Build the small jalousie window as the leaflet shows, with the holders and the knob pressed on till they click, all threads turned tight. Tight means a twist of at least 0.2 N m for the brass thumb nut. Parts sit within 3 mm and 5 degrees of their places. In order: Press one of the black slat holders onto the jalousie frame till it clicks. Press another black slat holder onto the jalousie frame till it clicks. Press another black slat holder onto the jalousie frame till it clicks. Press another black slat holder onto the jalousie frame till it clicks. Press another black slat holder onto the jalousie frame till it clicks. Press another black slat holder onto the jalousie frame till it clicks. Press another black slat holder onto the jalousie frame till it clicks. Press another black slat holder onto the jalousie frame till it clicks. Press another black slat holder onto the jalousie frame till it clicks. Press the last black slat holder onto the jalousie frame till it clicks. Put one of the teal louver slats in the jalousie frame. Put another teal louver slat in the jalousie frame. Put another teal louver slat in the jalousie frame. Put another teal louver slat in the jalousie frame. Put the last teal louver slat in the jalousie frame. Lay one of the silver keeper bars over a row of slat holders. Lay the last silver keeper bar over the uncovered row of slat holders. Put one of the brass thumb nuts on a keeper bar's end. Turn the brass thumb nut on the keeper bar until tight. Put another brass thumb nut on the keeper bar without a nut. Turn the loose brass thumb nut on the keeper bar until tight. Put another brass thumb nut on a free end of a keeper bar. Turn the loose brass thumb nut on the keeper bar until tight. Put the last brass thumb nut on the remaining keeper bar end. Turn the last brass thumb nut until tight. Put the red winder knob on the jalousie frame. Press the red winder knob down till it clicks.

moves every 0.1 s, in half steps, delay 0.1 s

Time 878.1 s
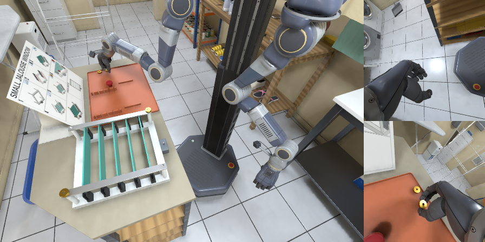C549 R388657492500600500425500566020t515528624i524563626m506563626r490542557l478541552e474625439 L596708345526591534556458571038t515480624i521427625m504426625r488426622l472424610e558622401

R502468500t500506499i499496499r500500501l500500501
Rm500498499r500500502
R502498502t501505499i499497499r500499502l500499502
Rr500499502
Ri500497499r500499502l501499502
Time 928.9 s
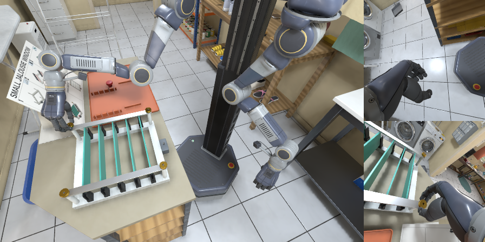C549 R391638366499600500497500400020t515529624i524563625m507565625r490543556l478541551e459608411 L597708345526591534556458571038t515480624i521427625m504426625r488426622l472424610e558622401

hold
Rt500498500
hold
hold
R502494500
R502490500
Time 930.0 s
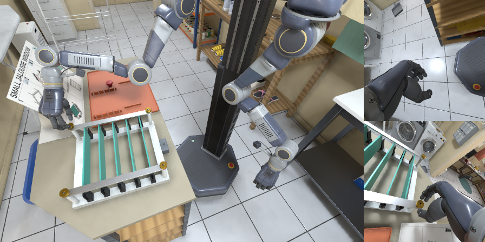C549 R391634367498600506508506400026t515526624i524567625m507568625r490542557l478541552e453603410 L597708345526591534556458571038t515480624i521427625m504426625r488426622l472424610e558622401

R497494508540416513500
R497494506537416520500r500500504l500500503
R495494505534418526500r500500502l500500502
R500498502525436522500t500500501r500500502l500500502
R502504500510470512500l501499502
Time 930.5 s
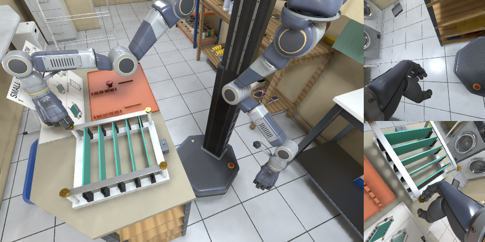C549 R388633369470591529565541436028t515526624i524568625m507568625r490541564l478540557e445593407 L596708345526591534556458571038t515480624i521427625m504426625r488426622l472424610e558622401

R502512500502498502500r500500502
R502516502500514500500
R501514504500542500500
R503512507500578500500i500503501e515512494
R503512507500602500500
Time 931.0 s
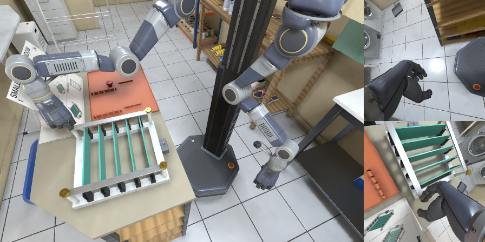C549 R389634369469588536557547433025t515526625i524565624m507566624r490541566l479539559e447594406 L597708345526591534556458571038t515480624i521427625m504426625r488426622l472424610e558622401

R505512507500612500500i500505502m500503502r500499500
R505510507500612500500i500506502
R505510505500612500500i500507502m499504503
R505512505502612500500i500508501m499504502
R506512503502612500500i501509501m499505502
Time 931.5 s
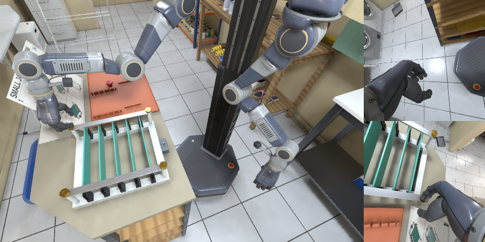C549 R392634369514589544473546416025t515526625i523564625m506566625r490540566l479539559e453599405 L597708345526591534556458571038t515480624i521427625m504426625r488426622l472424610e558622401

R506512503500614500500
R504512501500614500500i501510502m500506502
R504512501500612498500i501510502
R502512500500612498500i501511502m500507502
R500512498503612496500
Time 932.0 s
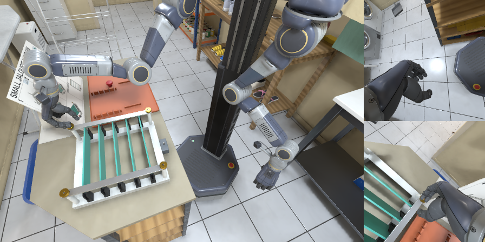C549 R394634366544589510413545479026t515526625i523566625m506567625r490540566l479539559e459601402 L597708345526591534556458571038t515480624i521427625m504426625r488426622l472424610e558622401

R500512498501612496500i502511502e518492477
R500512500500612498500i502512502m500507503
R498512500500612498500
R496514499500612498500i502512502
R496514499500612498500i502512502
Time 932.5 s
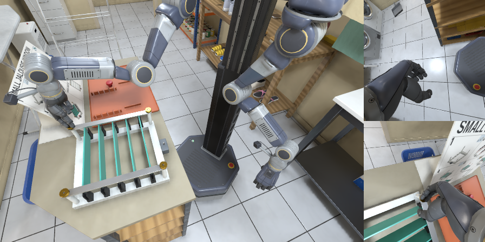C549 R393634363531589466438546563026t515526625i523567625m506567625r490540566l479539559e462598396 L597708345526591534556458571038t515480624i521427625m504426625r488426622l472424610e558622401

R496514501498612498500i502513502
R493514503498612498500m500507502
R495514505499612496500
R495514505498612498500i502513502m501508502
R497514506498588498500
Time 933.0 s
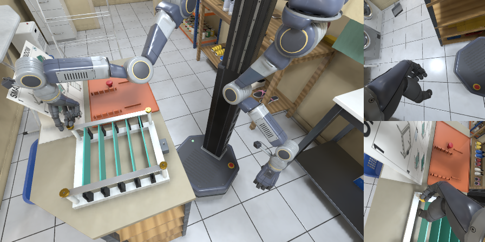C549 R389634362487588455522547585027t515526625i523567625m506568625r490540566l479539559e460590391 L597708345526591534556458571038t515480624i521427625m504426625r488426622l472424610e558622401

R499514504498544498500
R501516504i502513501
Rm500506502
hold
R501508504i502513501
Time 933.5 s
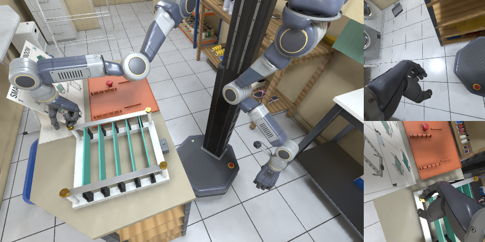C549 R388633363474588460546547575028t515526625i524568625m507569625r490540566l479539559e459588390 L597708345526591534556458571038t515480624i521427625m504426625r488426622l472424610e558622401

R501496504m500506502
R503490505500474498500
R508492503500428500500m500503500
R510496502500396500500i500503501m500496499
R510498502500384500500i500499500m500494498
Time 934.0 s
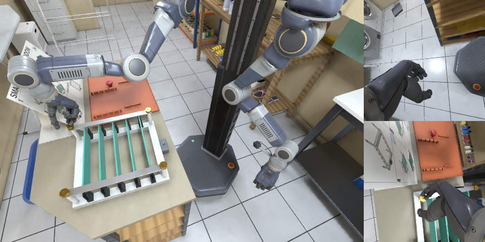C549 R390632362491588454517547587036t515526625i525579626m507574627r490540566l479539559e461592392 L596708345526591534556458571038t515480624i521427625m504426625r488426622l472424610e558622401

R510500504500382500500i499496500
R510500504500384500500i499492499
R507500505500384500500i499492499e501520518
R507500507500382500500i499493499
R507500509500382500500
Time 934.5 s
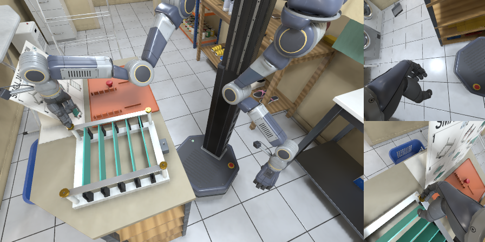C549 R393632363533589467437546562030t515526625i524572626m507569625r490540566l479539559e461598396 L596708345526591534556458571038t515480624i521427625m504426625r488426622l472424610e558622401

R507498509500382500500
R503498509500382500500
R500500510500384500500
R498500510500384500500
R499498508500382500500
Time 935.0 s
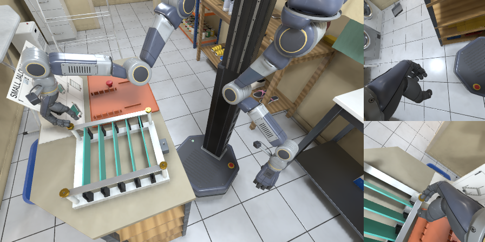C549 R394632368542588520420547462028t515526625i524569625m507569625r490540566l479539559e456600403 L596708345526591534556458571038t515480624i521427625m504426625r488426622l472424610e558622401

R497498508500382500500
R495500507500384500500
R495500505500384500500
R493498503500382500500
R494498501500382500500
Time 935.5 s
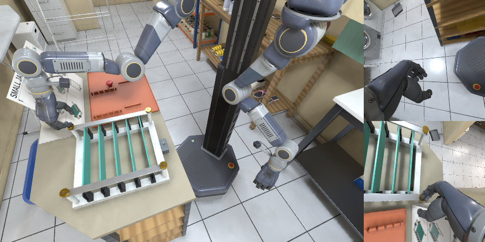C549 R391632370501588547498547412028t515526625i524569625m507569625r490540566l479539559e449596406 L596708345526591534556458571038t515480624i521427625m504426625r488426622l472424610e558622401

R494498499500384500500
R496500497500384500500
R496498497500384500500e488484496
R497498495500382500500
R499498492500382500500
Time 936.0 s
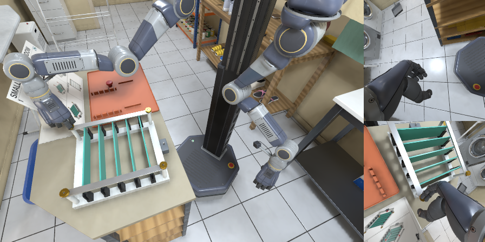C549 R387632368458588522578547459028t515526625i524569625m507569625r490540566l479539559e445592406 L596708345526591534556458571038t515480624i521427625m504426625r488426622l472424610e558622401

R501500494500384500500
R503500494500384498500
R503502496500410498500
R502508498500456500500
R502512500500494500500
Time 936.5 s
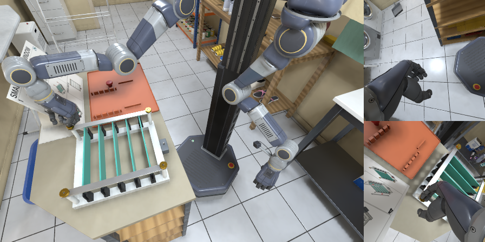C549 R387633365458588479579547540028t515526625i524569625m507569625r490540566l479539559e444592409 L596708345526591534556458571038t515480624i521427625m504426625r488426622l472424610e558622401

R502514500500514500500
R500514502500542500500
R497512504500582502500
R497512506500608502500i501504501
R499512508500616502500m499503502
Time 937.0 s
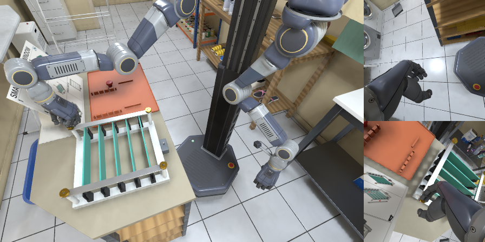C549 R387634366453588493587547514025t515526625i523565624m507567624r490540566l479539559e444592408 L597708345526591534556458571038t515480624i521427625m504426625r488426622l472424610e558622401

R499510508500618502500i501505502
R501510508498620502500i501506502
R503512509498620502500i501507502m500504502
R505512509500618500500m500505502
R505512507500618500500i501509502
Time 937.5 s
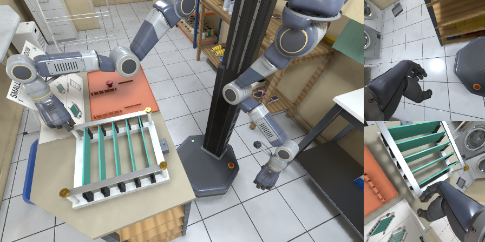C549 R389634369476588540545547424025t515526625i524565625m506566625r490540566l479539559e447595407 L597708345526591534556458571038t515480624i521427625m504426625r488426622l472424610e558622401

R507512505502618500500e528524492
R507512505502618500500i500510502m500505503e530522491
R508512503502620500500i501511502m500506503
R508512501502620500500i501511502
R506514501500618498500i501512501
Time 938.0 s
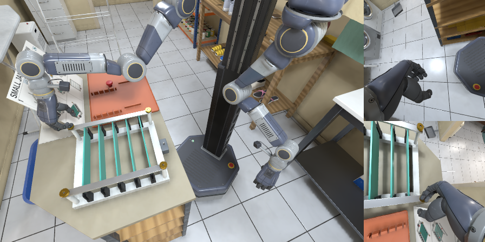C549 R393634369524589539453546425026t515526625i523565625m506567625r490540566l479539559e454600405 L597708345526591534556458571038t515480624i521427625m504426625r488426622l472424610e558622401

R504514499500618498500
R505514497502618498500m501506502
R503514496502618498500i501512502m501507502
R503514496500620498500
R501514496500620498500i501512502
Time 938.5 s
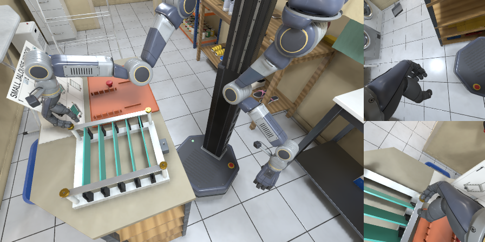C549 R394634366546589496411546506026t515526625i523567625m506567625r490540566l479539559e460601401 L597708345526591534556458571038t515480624i521427625m504426625r488426622l472424610e558622401

R499514496501618496500i502512502m500507502
R496514497501618496500i502513502
R496514497500618498500m500507502
R494514499500618498500
R494514501498618498500
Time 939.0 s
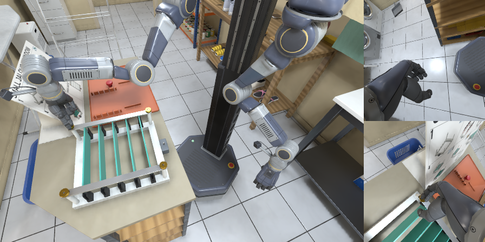C549 R392634362517589457465546581027t515526625i523568625m506568625r490540566l479539559e461595394 L597708345526591534556458571038t515480624i521427625m504426625r488426622l472424610e558622401

R493514503498618498500
R493516505498618498500
R495516505498592498500i503513502
R497516504500546498500
hold
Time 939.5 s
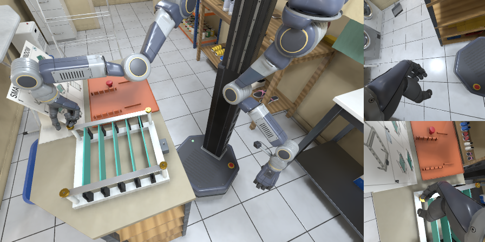C549 R389634363475588460545547576028t515526625i523568625m506569625r490540566l479539559e459589391 L597708345526591534556458571038t515480624i521427625m504426625r488426622l472424610e558622401

hold
R501504504
R501492504498492500500
R504490503500452500500
R508494501500408500500i502508500m500498499e513522506
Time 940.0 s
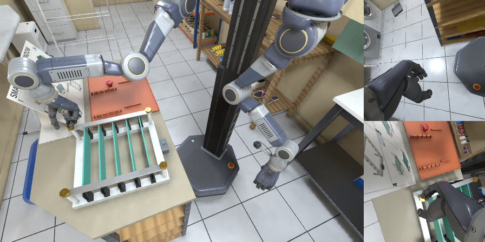C549 R389633363476588460545547576032t515526625i525573627m506573627r490540566l479539559e459589391 L597708345526591534556457571038t515480624i521427625m504426625r488426622l472424610e558622401

R512498504500388500500i501503499m500495498
R510500504500384500500i500500499m500495498
R508500503500382500500i499496499
R507500505500382500500i498492500m500498500
R509500506500382500500i498491499m500499500
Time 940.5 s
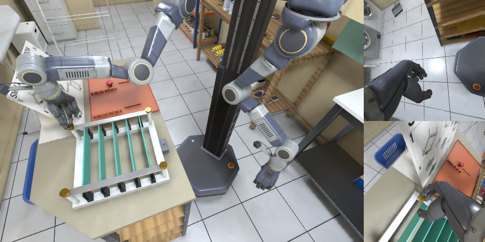C549 R392632363525588461452547574032t515526625i525576626m506569625r490540566l479539559e461597396 L596708345526591534556458571038t515480624i521427625m504426625r488426622l472424610e558622401

R509498508500382500500
R505498509500384500500
R504500511500384500500
R502500511500382500500
R500500510500382500500
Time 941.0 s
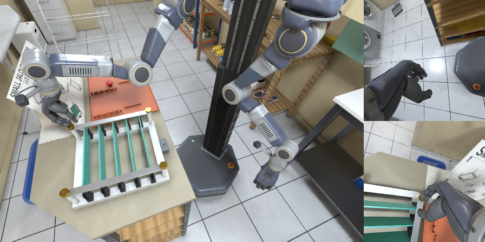C549 R394632367546588506412547490028t515526625i524569625m506568625r490540566l479539559e458601402 L597708345526591534556458571038t515480624i521427625m504426625r488426622l472424610e558622401

R497500508500384500500
R497498508500384500500
R497498508500382500500
R495500505500382500500
R493498503500384500500
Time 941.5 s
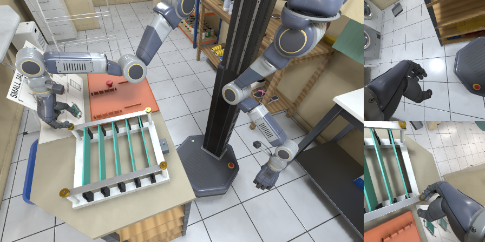C549 R392632370515588545470547417028t515526625i524569625m506568625r490540566l479539559e451598406 L596708345526591534556458571038t515480624i521427625m504426625r488426622l472424610e558622401

R493498503500384500500
R494500501500382498500
R496500499500382498500
R496498497500384500500e488480496
R497498495500384500500
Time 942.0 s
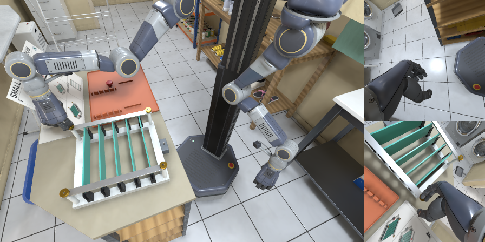C549 R388633369467588535561548436028t515526625i524569625m506568625r490540566l479539559e446593407 L596708345526591534556458571038t515480624i521427625m504426625r488426622l472424610e558622401

R499498492498382500500
R499500494500384500500
R501500494500384500500
R503500494500390500500
R505504497500432498500
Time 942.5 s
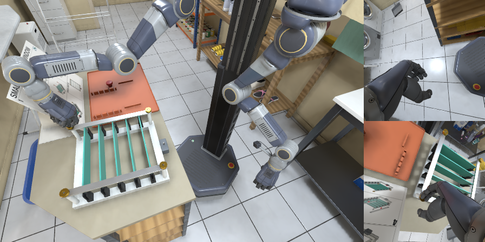C549 R387633365454588487584548525028t515526625i524569625m506568625r490540566l479539559e444592409 L596708345526591534556458571038t515480624i521427625m504426625r488426622l472424610e558622401

R502510500
R500512500500506500500
R502514502500524502500
R499514504500562502500i500501501
R497512506500598500500
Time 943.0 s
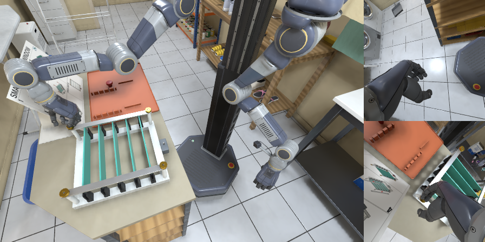C549 R387634365455588484583547530025t515526625i523565624m506566624r490540566l479539559e444592408 L597708345526591534556458571038t515480624i521427625m504426625r488426622l472424610e558622401

R497510508500614500500i501504502m500503502
R499510508500618502500i501505502
R501512508500618502500i501506502m500504502
R502512511500618502500i501507501m500504502
R505512509500620502500i501508501
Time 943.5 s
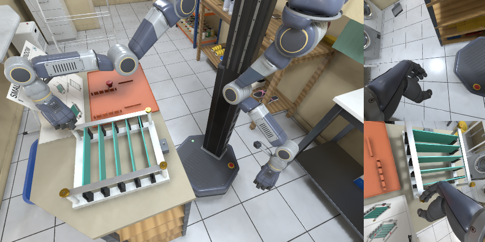C549 R388634368464588530567547443025t515526625i523564625m506566624r490540566l479539559e446593407 L597708345526591534556458571038t515480624i521427625m504426625r488426622l472424610e558622401

R505512509500620500500i501509501m500505502
R505512507500618500500i501509502e525526494
R507512505502618500500i501509502m500506503e530526491
R508512503502618500500i501510502
R508512501502618500500
